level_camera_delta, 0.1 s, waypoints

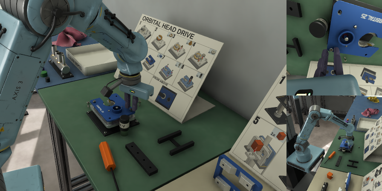R -20 466 703, 1 100 0, -85 1 52, 16. Base. Camera 542, 3 52 85, 100 -5 0

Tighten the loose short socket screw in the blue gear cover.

R499500495500424500499 B500500500
